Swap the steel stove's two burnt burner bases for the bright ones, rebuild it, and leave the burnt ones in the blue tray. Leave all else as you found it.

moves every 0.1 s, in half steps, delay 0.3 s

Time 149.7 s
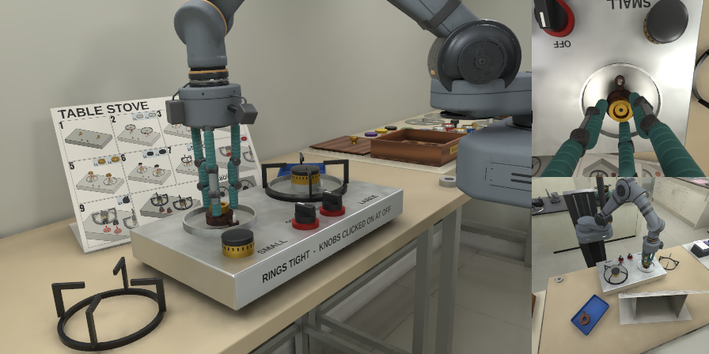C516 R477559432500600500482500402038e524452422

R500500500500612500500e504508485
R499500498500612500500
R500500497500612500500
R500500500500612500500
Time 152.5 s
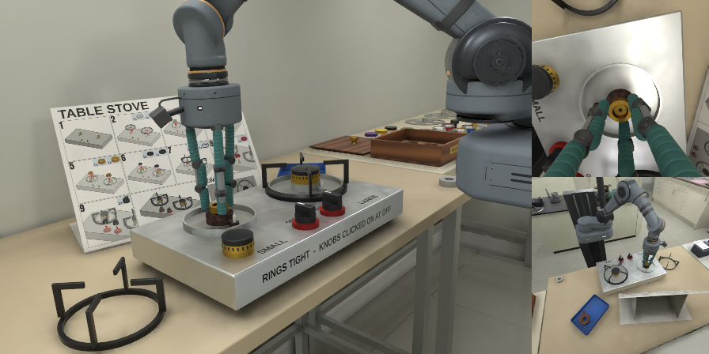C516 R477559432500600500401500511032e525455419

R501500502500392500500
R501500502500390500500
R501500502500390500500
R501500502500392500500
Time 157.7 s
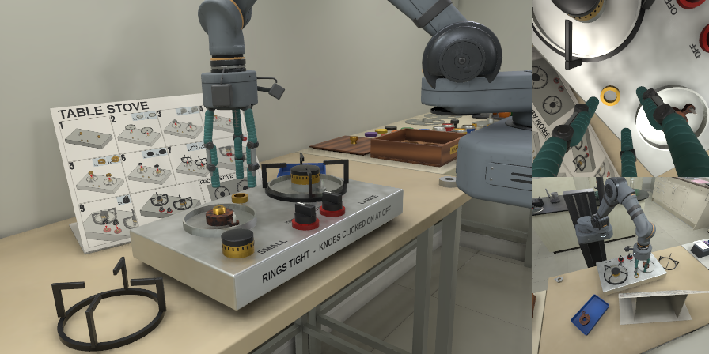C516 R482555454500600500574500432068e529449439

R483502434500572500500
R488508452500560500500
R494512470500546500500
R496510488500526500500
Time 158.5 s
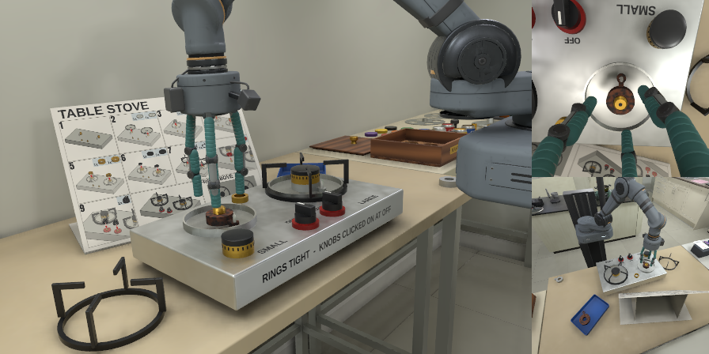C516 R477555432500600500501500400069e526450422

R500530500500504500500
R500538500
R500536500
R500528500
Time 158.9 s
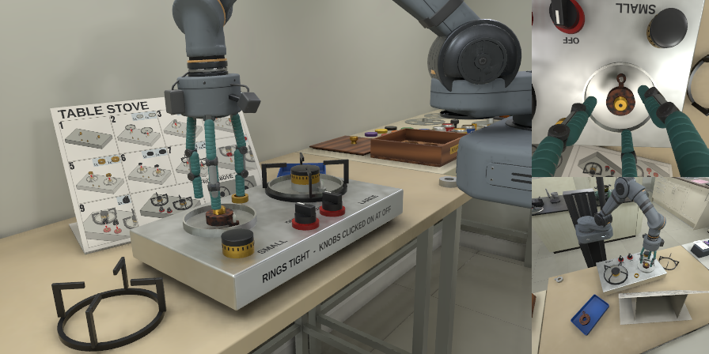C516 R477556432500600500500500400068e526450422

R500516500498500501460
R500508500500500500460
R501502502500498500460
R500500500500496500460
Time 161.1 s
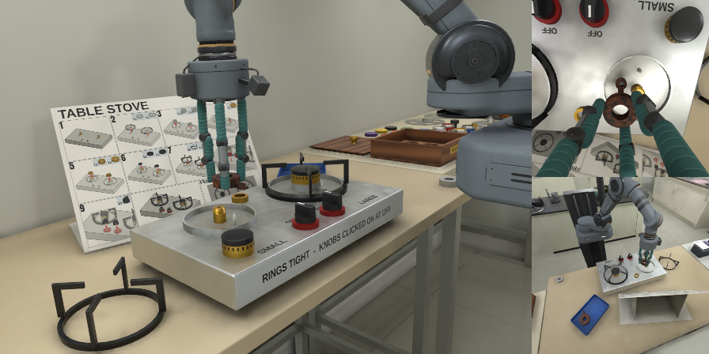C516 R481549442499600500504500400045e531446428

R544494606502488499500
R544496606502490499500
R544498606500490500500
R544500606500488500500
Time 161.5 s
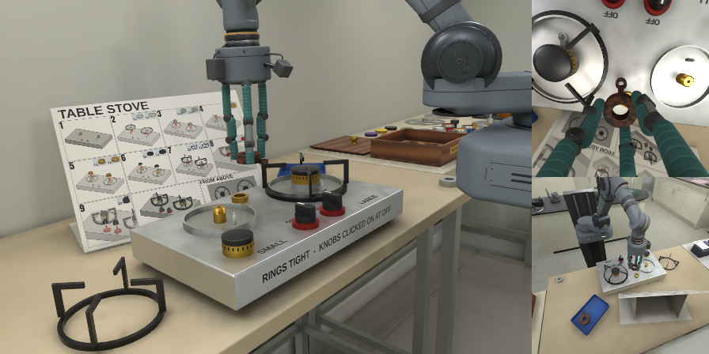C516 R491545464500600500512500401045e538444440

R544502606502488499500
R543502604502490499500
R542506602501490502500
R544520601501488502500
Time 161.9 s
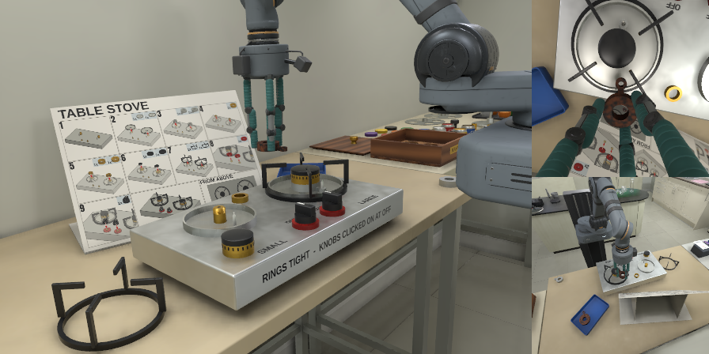C516 R501544487500600499521499402045e542445454

R543538599503488500500
R539554590502490499500
R534564584502490499500
R531570576503488500500
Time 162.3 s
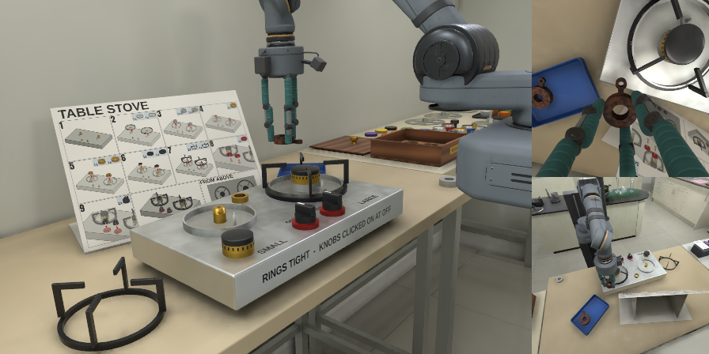C516 R510547509500600499529499404045e546448470

R527572564501488502500
R520560547501490502500
R511542529503494500500
R504520512
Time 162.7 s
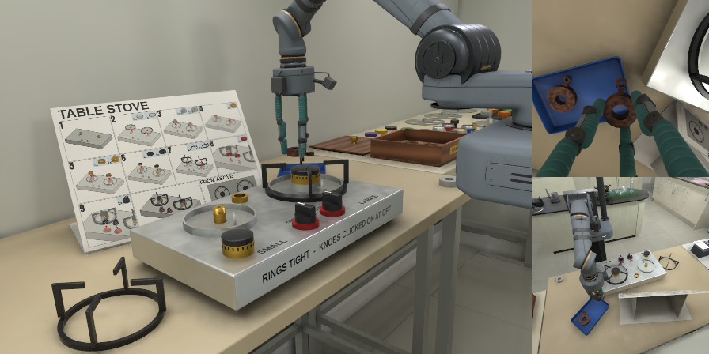C516 R518560527501600499537499407045e547457485

R501506502
hold
hold
R500518500
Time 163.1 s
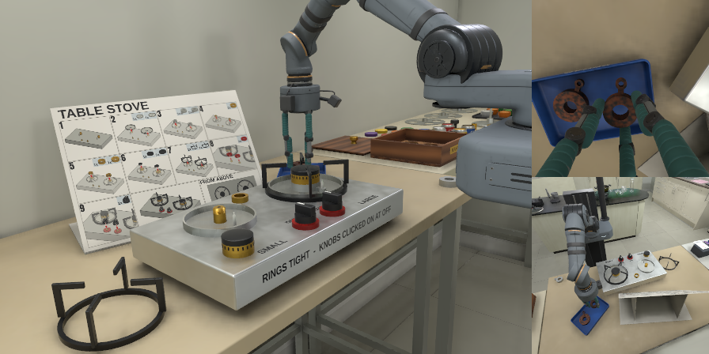C516 R521570534500600500541500409045e548463492

R497538500
R497548500
R497544500
R500534500
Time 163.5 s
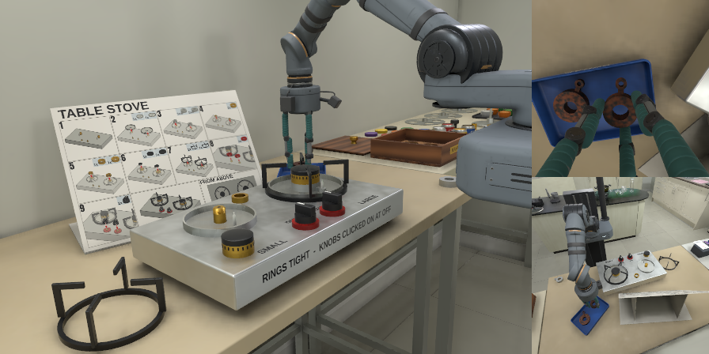C516 R521571534500600500541500409045e547464493

R502522499498498501513
hold
R500502500500500500500
hold
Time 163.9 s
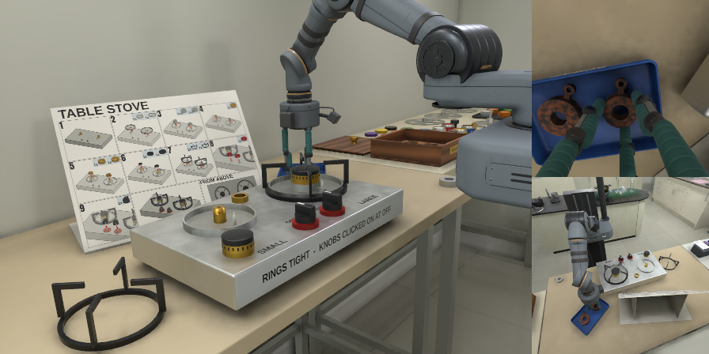C516 R521580534501600500541500409045e545469495

hold
hold
hold
R500490500
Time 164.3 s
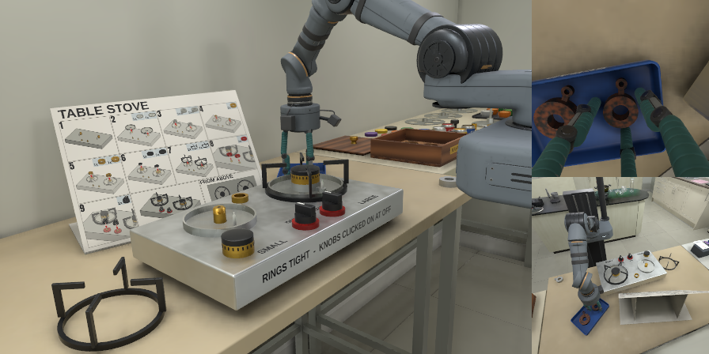C516 R521581534500600500542500409058e545470496

R500478500
R500468500
R504462499500500500511
R523464498
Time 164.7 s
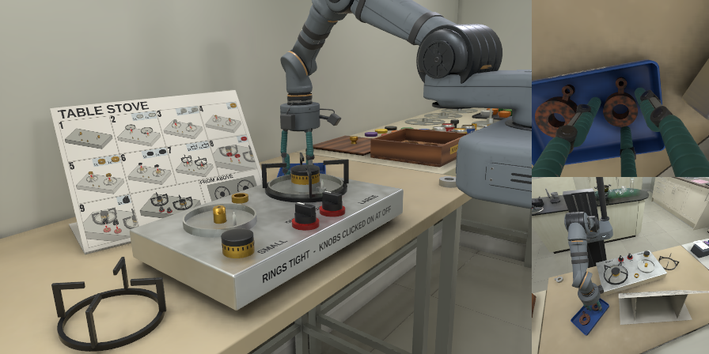C516 R521580534500600500542500409058e545470495

R548468496500498500500e530464487
R579478494e542462487
R601490491500498500500
R610498489500498500500
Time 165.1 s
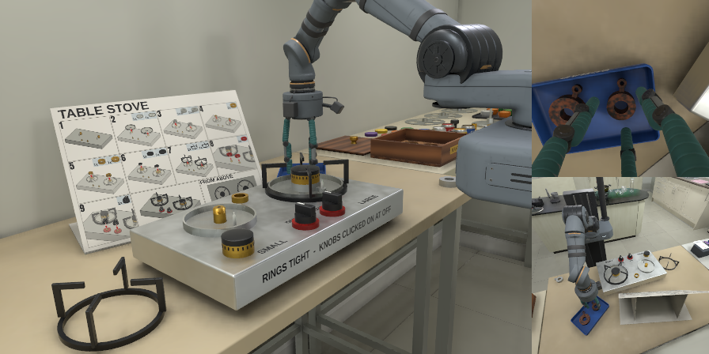C516 R524573534500600500542500409066e548464493

R612500490499496498500
R610502489
R610504489499498498500
R610506489499498498500
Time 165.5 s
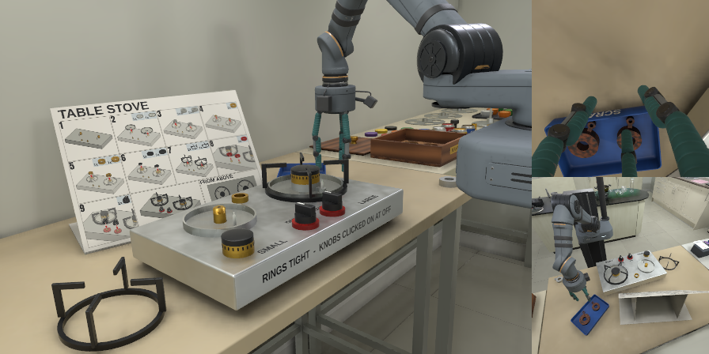C516 R546570532499600501544501410069e559456492

R612506490499496498500
R612506490
R611506491499498498500
R611506491499498498500
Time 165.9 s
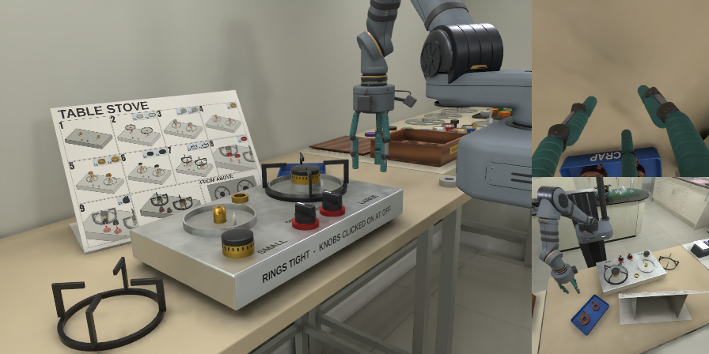C516 R569571529500600500546500411069e573451493

R610506489499496498500
R605506490
R598504490502498499500
R578504492502498499500
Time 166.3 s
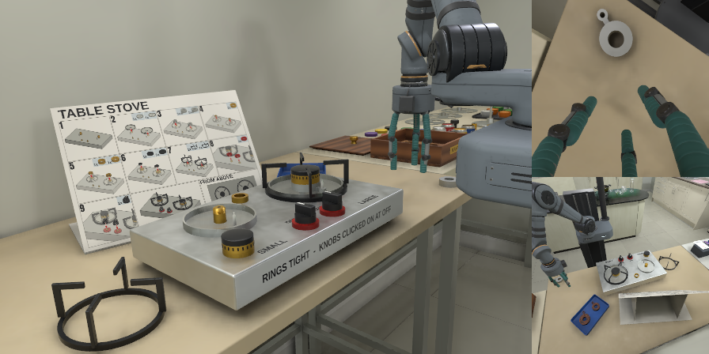C516 R593573527500600500548500412069e588449495

R553502495499498498500
R523500498
R506500501
hold
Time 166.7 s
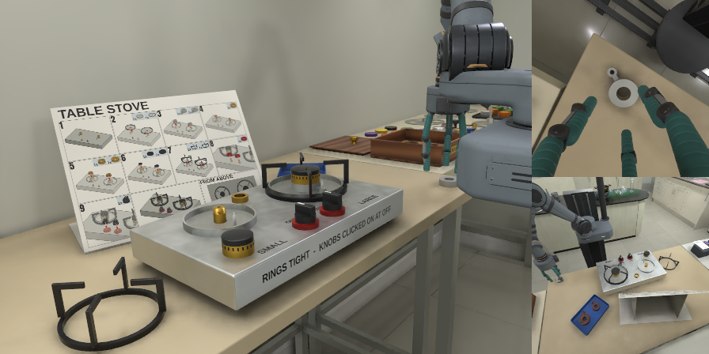C516 R612574525499600501550501413069e603448496

hold
R501502492500502500500
R501506487500504500491
R500516490
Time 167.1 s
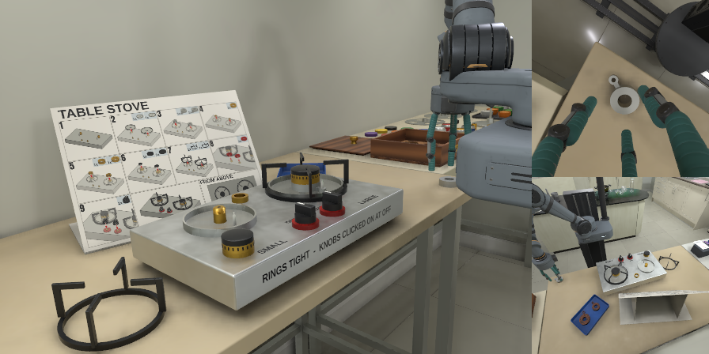C516 R613574525500600500550500413069e605448497

R499526496
R500532500
R501532502
R502524499
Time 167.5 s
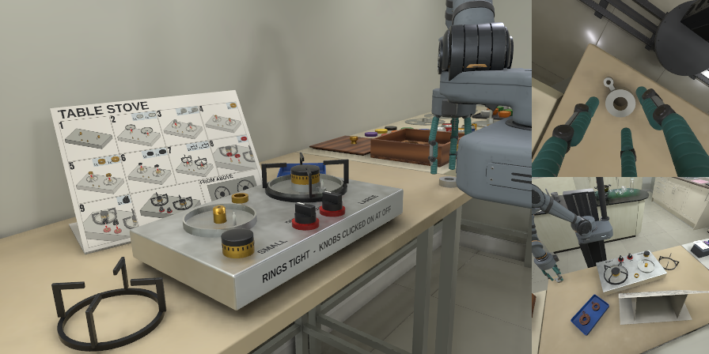C516 R614576523500600500549500413060e605449497

R500514500500500500460
R500506500500498500460
R500502500500498500460
R500500500500498500460
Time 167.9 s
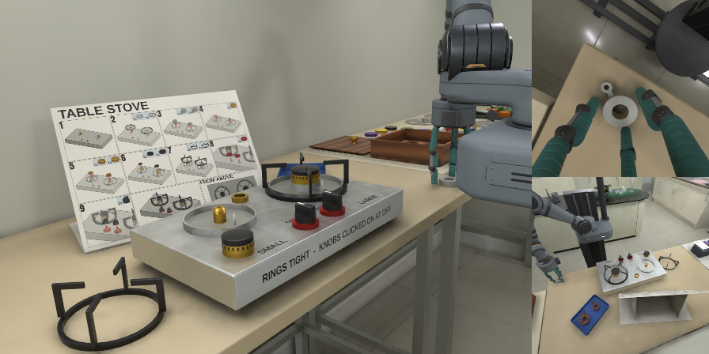C516 R614582523500600500549500413060e606453501

R500500500500498500460
R500500500500498500490
R500500500500500500490
R500500500500500500490
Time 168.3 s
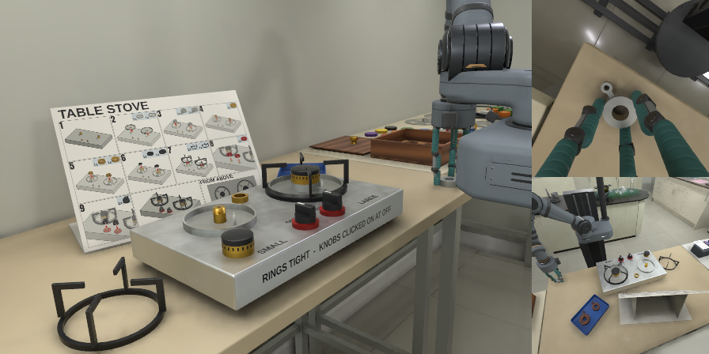C516 R614582523500600500550500413046e606454502

hold
hold
hold
R500486500
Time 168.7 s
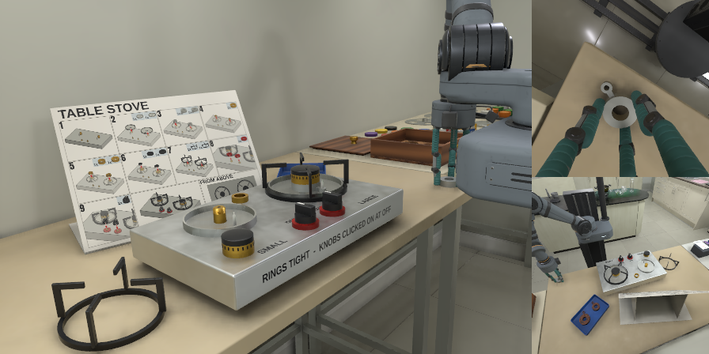C516 R614582523500600500550500414045e606454502

R496470498
R480456485500504500500
R457448469500508500500
R432448455500512500500
R418452445500516500500
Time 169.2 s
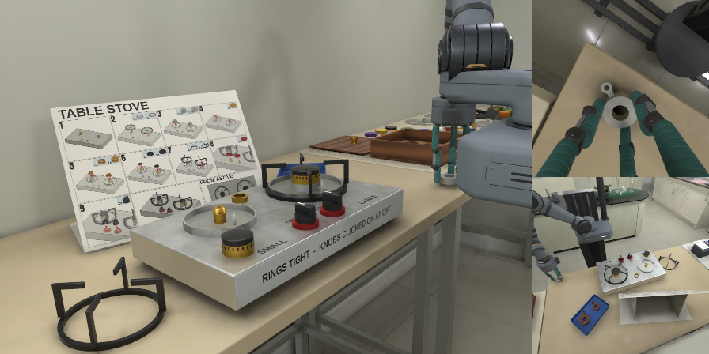C516 R613579523500600500550500414045e606452500

R412456440500520500500
R412456440498520501500e429474413
R410456441498520501500e427482407
R410456441497520500500e433484408
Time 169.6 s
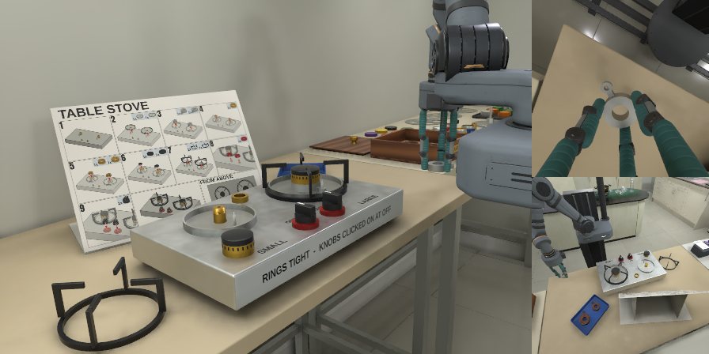C516 R600569514500600501542501409045e594442486

R412456440497520500500
R413456441498520501500
R413456441500520503500
R410458441498520501500
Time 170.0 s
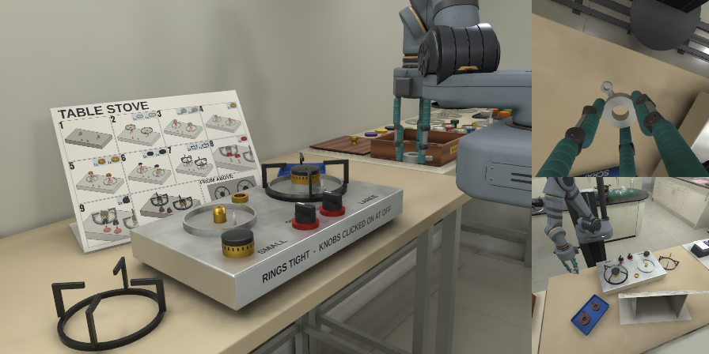C516 R581559501500600500528500404045e579437467

R409462439498520501500
R407470440498520501500
R406480439498520501500
R404490436498520501500
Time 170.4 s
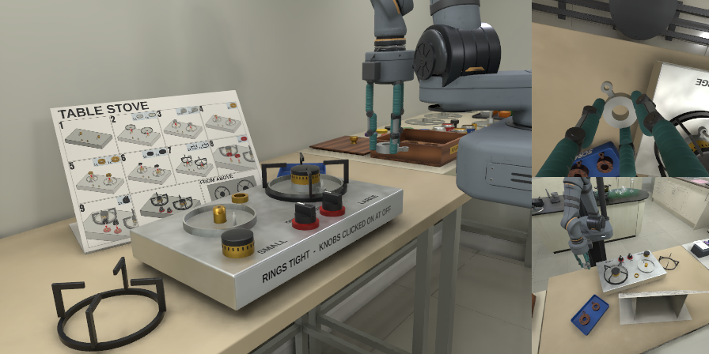C516 R562549489500600500513500401045e571434448

R404498436500520503500
R404500436500520503500
R405500434500520503500
R404500436500520503500
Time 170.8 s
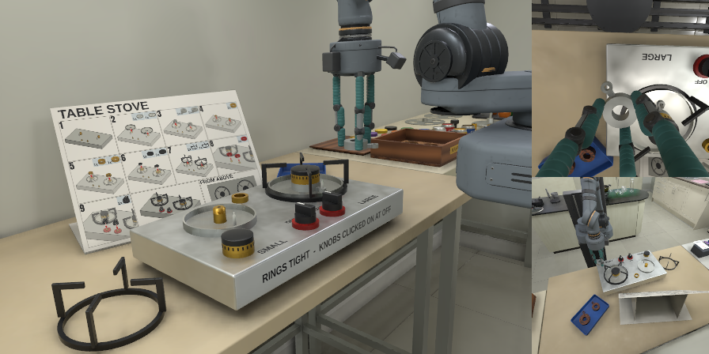C516 R542545475501600500498500400045e565434436

R404500436500520503500
R404502436498520501500
R404506436498520501500
R403510438500520503500
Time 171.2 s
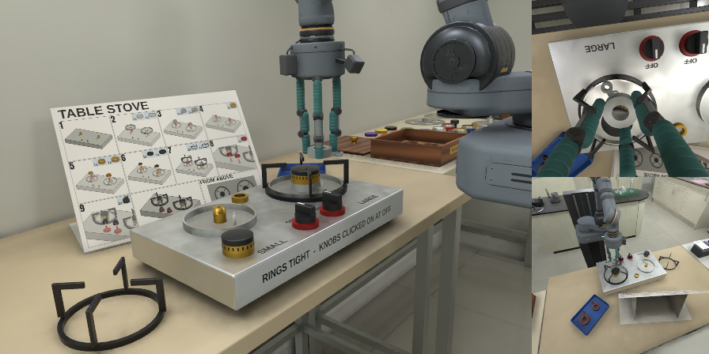C516 R522545462501600500483500401045e557435430

R403514438500520503500
R405518437500520503500
R410524441500520503500e438542470
R416526446500518503500
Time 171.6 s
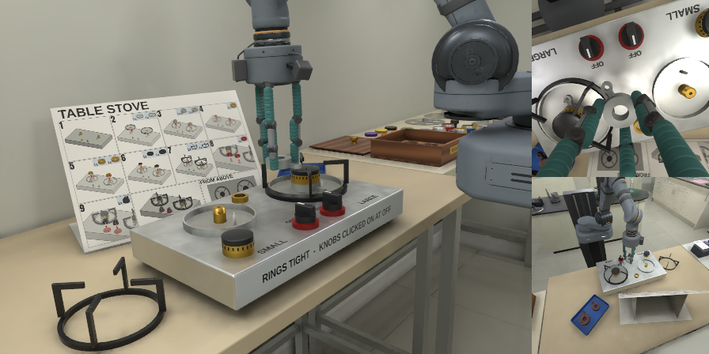C516 R501546448501600500469501405045e544440425

R438528460500516503500
R461526479500512503500
R482516495500508503500
R496506501
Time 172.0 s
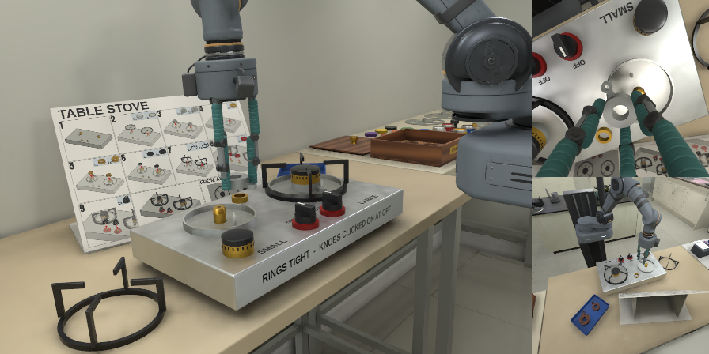C516 R482550435501600500455501411045e531449420

hold
hold
hold
hold
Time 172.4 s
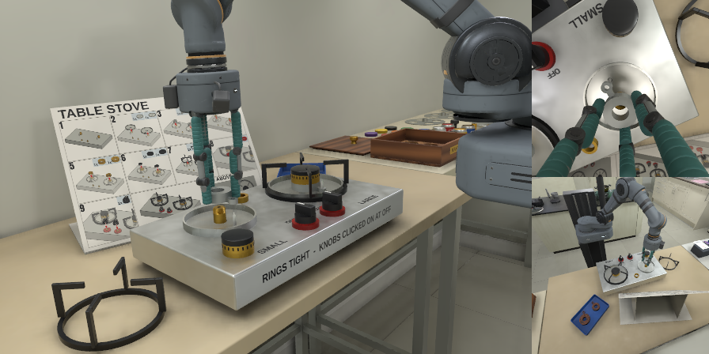C516 R477554432500600500449500414045e527452418

hold
R500500503
hold
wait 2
R500510497
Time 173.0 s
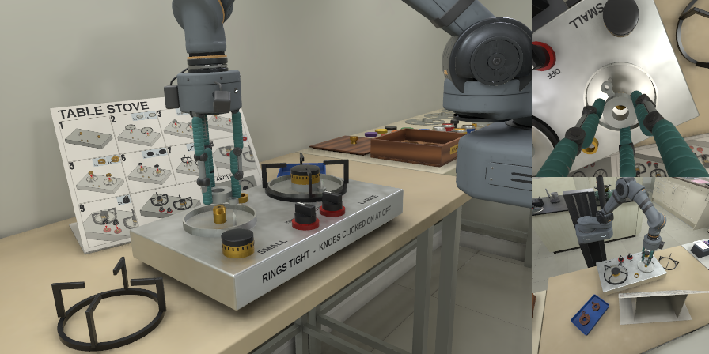C516 R477554432500600500449500414045e527452419

R500522497500502500500
R499530498
R500530500
R500526500
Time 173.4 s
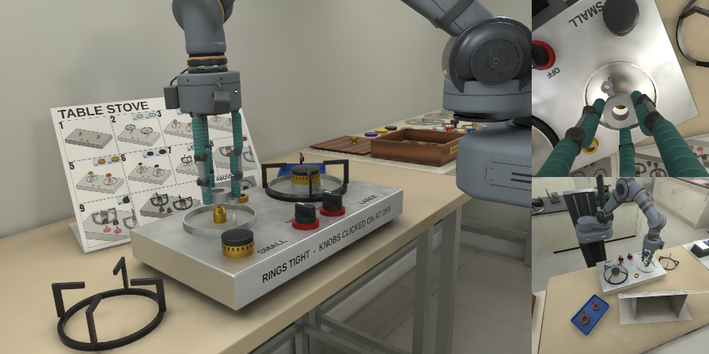C516 R477555432500600500450500414045e526452419

R500522500
R500518500
R500514500
hold
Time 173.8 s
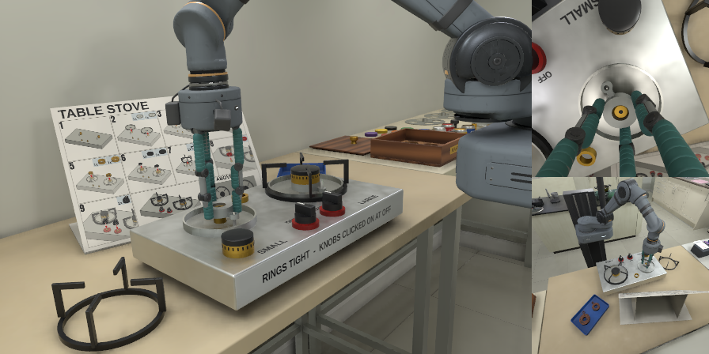C516 R477561432500600500449500414045e524455419

hold
hold
hold
hold
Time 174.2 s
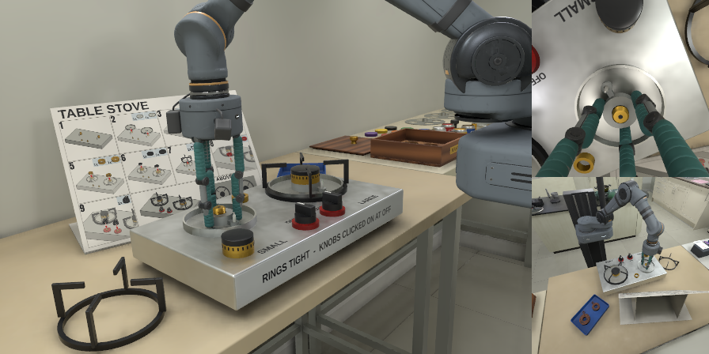C516 R477564432500600500449500414045e523456419

R500500497
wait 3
R500500500500500500513
hold
hold
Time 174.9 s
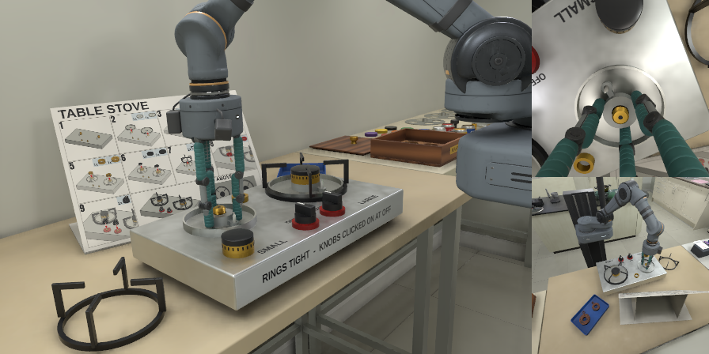C516 R477564432500600500449500414045e523456419

R500500500
hold
hold
hold
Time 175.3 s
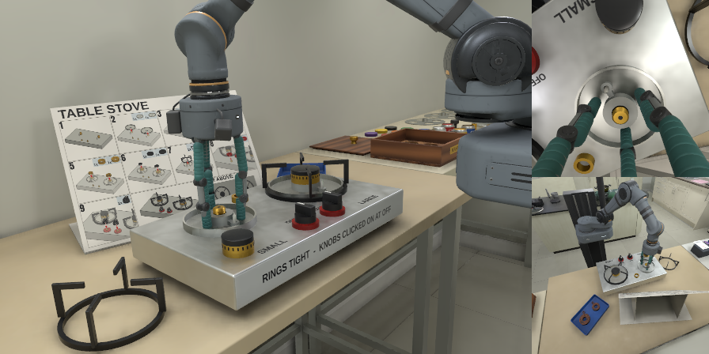C516 R477564432500600500449500414058e523456419

hold
R500490500
R500480500
R500470500
R501466502500498500494
R500460507500486500500
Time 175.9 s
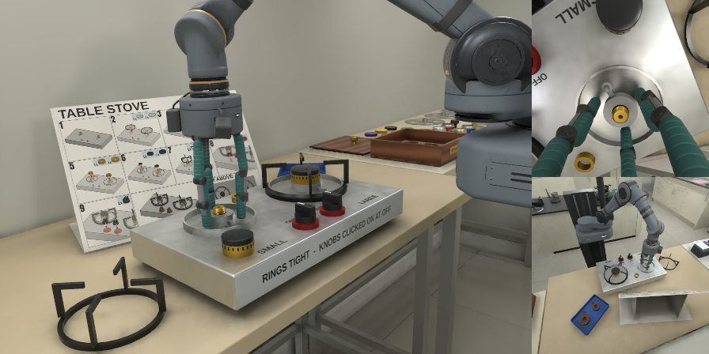C516 R477563432500600500449500414058e523456419

R504460517500470500500
R510472539500446500500
R515490560499426498500
R519504579499416498500
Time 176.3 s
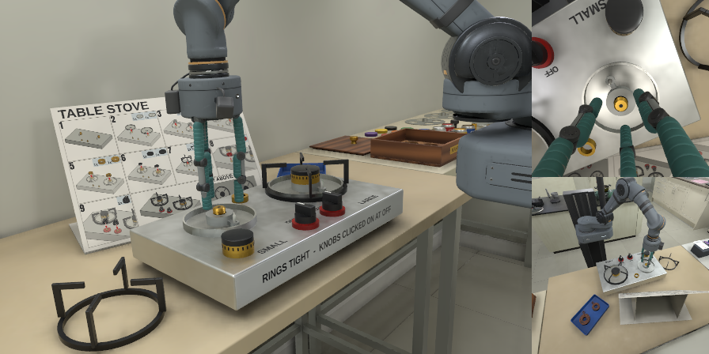C516 R477555433500600500455500411052e526452419

R521510586500414500500
R519516579500414500500
R516520569500418500500
R513522550500430500500
